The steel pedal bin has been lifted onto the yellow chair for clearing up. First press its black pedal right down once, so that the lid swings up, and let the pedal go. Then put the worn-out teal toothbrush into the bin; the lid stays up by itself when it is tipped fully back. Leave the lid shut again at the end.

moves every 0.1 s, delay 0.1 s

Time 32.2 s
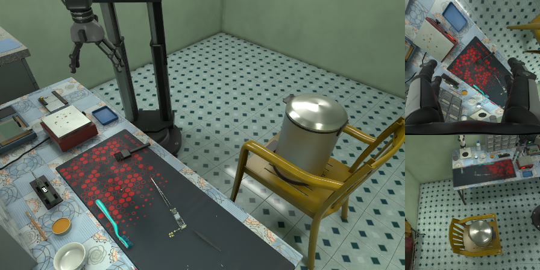C543 R413611453500600500600500501126t518426647i518574647m482574647r482426647e411550478

hold
R509500504499504500500t500506500i500494500m500494500r500506500
R523500509497509499500t500512500i500489500m500489500r500511500
R538500515494514499500i500489500m500489500r500511500
R547499518493518498500t500509499i500490499m500490499r500511499
R553498520493521496500t500506500i500489500m500489500r500511500
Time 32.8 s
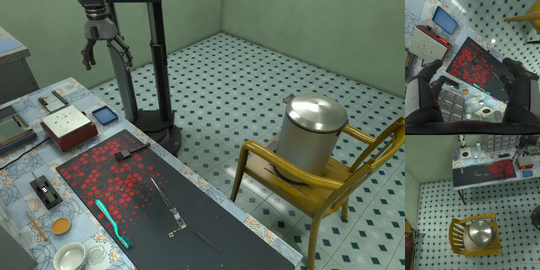C543 R427611458501600493598498482107t518438647i518561647m482561647r482439647e422550487

R554498520493521495500t500506500i500489500m500489500r500511500
R555498521493521494500t500506500i500488500m500488500r500512500
R553497520493521493500t500507500i500489500m500489500r500511500
R553497520493521492500t500507500i500489500m500489500r500511500
R552496519494520492500t500508500i500488500m500488500r500512500
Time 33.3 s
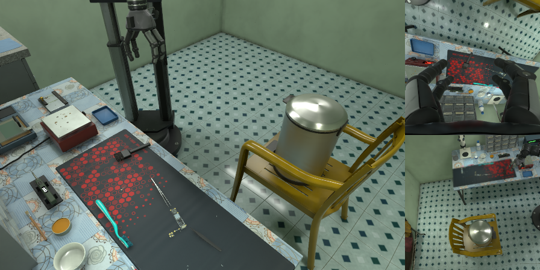C543 R456610469505598479583484447081t518449647i518545647m482545647r482455647e444550505

R553496519494520490500t500508500i500488500m500488500r500512500
R554495520495521489500t500509500i500488500m500488500r500512500
R553495520496520489500t500509500i500488500m500488500r500512500
R554495520496520488500t500510500i500488500m500488500r500512500
R552494519496519487500t500512500i500487500m500487500r500513500
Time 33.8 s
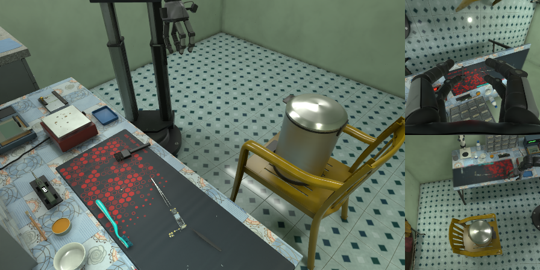C543 R485607479512593467554465423050t518462647i518528647m482528647r482473647e463550520

R553493520497519486500t500512500i500487500m500487500r500513500
R553493520498518485500t500512500i500487500m500487500r500513500
R553493519498518485500t500512500i500494500m500494500r500506500
R552492519499518484500t500512500i500495500m500495500r500505500
R552492519500517483500t500512500
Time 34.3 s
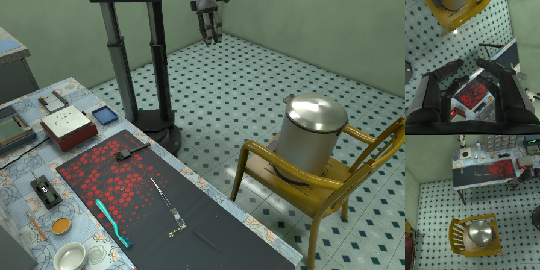C543 R513603489523587456515453413017t518481647i518514647m482514647r482487647e481550533

R553492520501517483500t500505498i500488496m500488496r500512496
R554491520501516483500t500502500i500499500m500499500r500501500
R553490519502516482500t500503499i500496498m500496498r500504498
R553490519503516481500t500502501i500504501m500504501r500496501
R552490519504515481500
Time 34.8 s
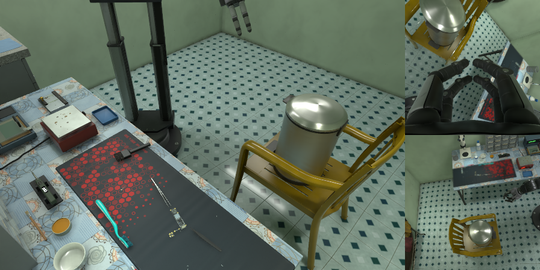C543 R542599499535579450474457414004t518488646i518508645m482508645r482492645e500550544

R553489520504515481500i500503501
R553489519505514480500
R552488518506513480500
R552488519506513480500
R549489519507512481500
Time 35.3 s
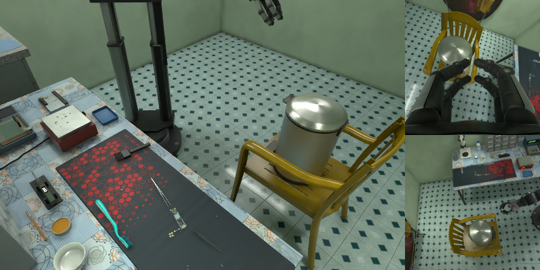C543 R570593509547569446441480422007t518488647i518511646m482511646r482489646e519550553

R544490516507510482500
R535491512506507486500
R522494508504504491500
R509497504501502496500
hold
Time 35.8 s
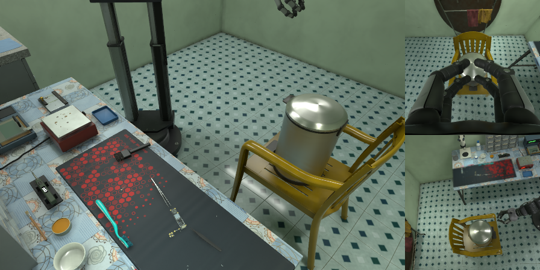C543 R586589514555563445429500429007t518488647i518511646m482511646r482489646e529550558

hold
hold
R500501499
R500504499e499504499
R500508500e499508500
R500511500e499511500
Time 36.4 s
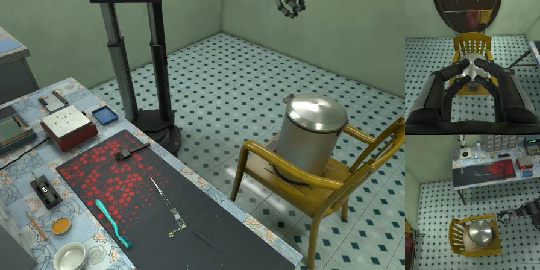C543 R586590514555563445429500429007t518488647i518511646m482511646r482489646e529552558

R500514500e499514500
R500518500e500518500
R500522500e500521500
R500525500e500523499
R500527500e501523498
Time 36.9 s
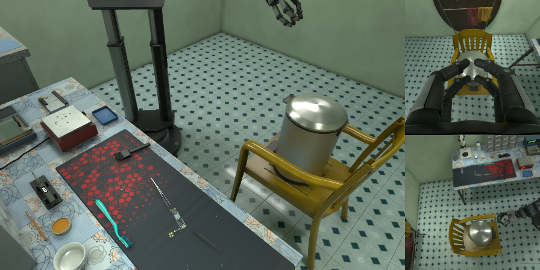C543 R586600514555563445429500429007t518488647i518511646m482511646r482489646e529561558

R500530500e502523498
R500529500e502522498
R500526500e500522499
R500526500e500523500
R500525500e500522500
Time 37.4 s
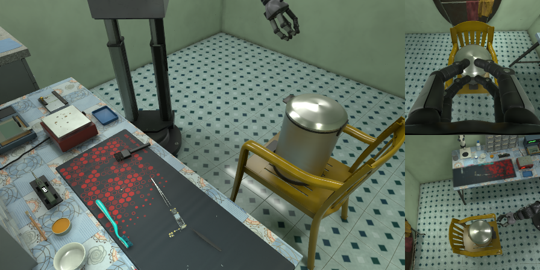C543 R586613514554564446429500429007t518488647i518511646m482511646r482489646e529574557

R500527500e500523499
R500527501e500522499
R500527500e500523499
R500527500e500523499
R500526500e500522499
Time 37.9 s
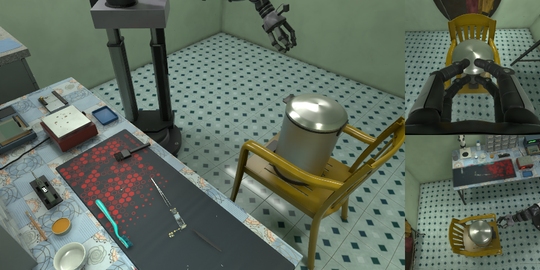C543 R586626514554565446429500429007t518488647i518511646m482511646r482489646e530586557

R500525500e499523500
R500525500e500522500
R500526500e500523499
R500527500e500523499
R500527500e500522499
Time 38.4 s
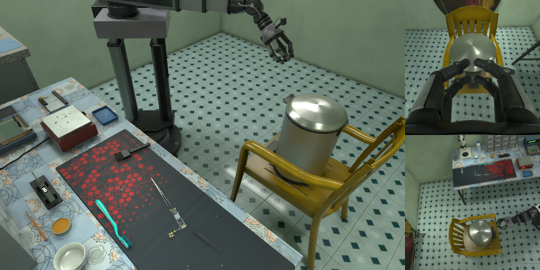C543 R586638514554564446429500429007t518488647i518511646m482511646r482489646e529599557

R500527500e500523499
R500526500e500522500
R500526500e500523500
R500526500e500523500
R500526500e500523500
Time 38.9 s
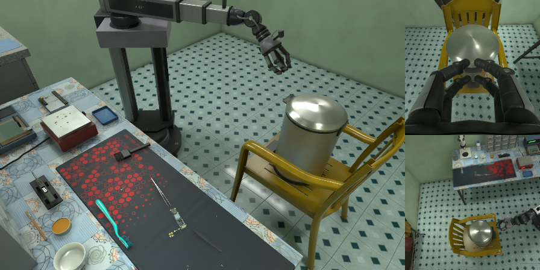C543 R586651514554564446429500429007t518488647i518511646m482511646r482489646e529611557

R500526501e500522500
R500527501e500523499
R500527500e500523499
R500525499e500522499
R500526500e500523499
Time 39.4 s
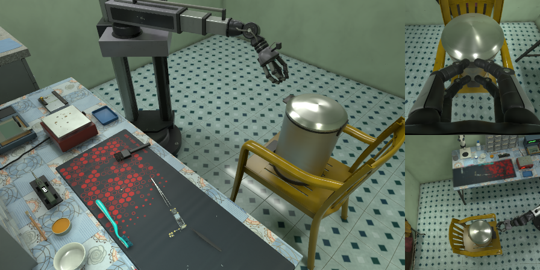C543 R586663514554564446429500429007t518488647i518511646m482511646r482489646e529624557

R500526500e500523500
R500527500e500523499
R500526500e500523499
R500524500e499522500
R500521500e498523501
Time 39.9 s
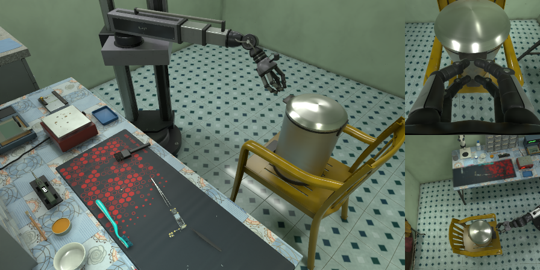C543 R586676514554564446429500429007t518488647i518511646m482511646r482489646e529636557

R500516500e498519501
R500511500e499512500
R500507500e500507500
hold
hold
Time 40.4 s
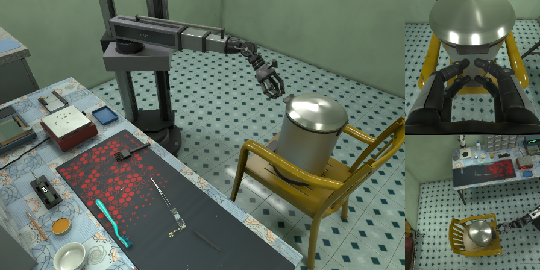C543 R586681514555563445429500429007t518488647i518511646m482511646r482489646e529643558

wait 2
R500501500
R500503500e500503500
R500508500e500508500
R500513500e500512500
R500517500e500517500
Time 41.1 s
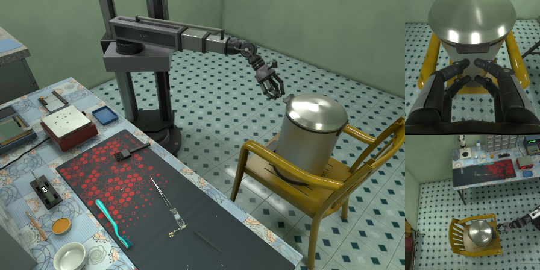C543 R586683514555563445429500429007t518488647i518511646m482511646r482489646e529645558

R500521500e500520500
R500524500e501522499
R500528500e502523498
R500529500e502523498
R500528500e501523498
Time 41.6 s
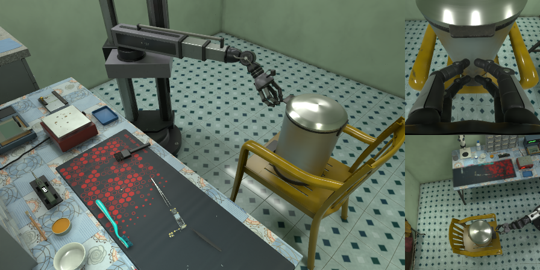C543 R586695514554564446429500429007t518488647i518511646m482511646r482489646e529657557

R500527500e501522499
R500526500e500523499
R500526500e500522500
R500526501e500523500
R500525500e500522500
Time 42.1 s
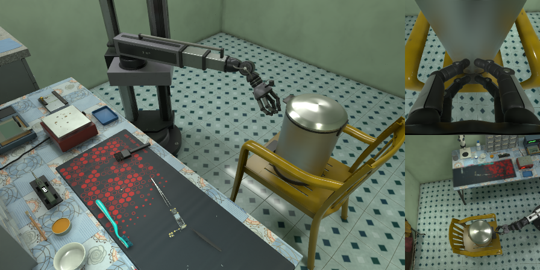C543 R586708514554564446429500429007t518488647i518511646m482511646r482489646e529670557

R500525500e500522499
R500526500e500523499
R500526500e500523499
R500526500e500523499
R500527500e501523499
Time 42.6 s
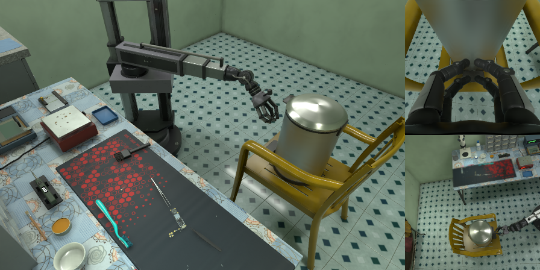C543 R586720514554564446429500429007t518488647i518511646m482511646r482489646e529682557

R500527500e500523499
R500526500e500522499
R500526500e500523499
R500525500e500522500
R500526500e500523500
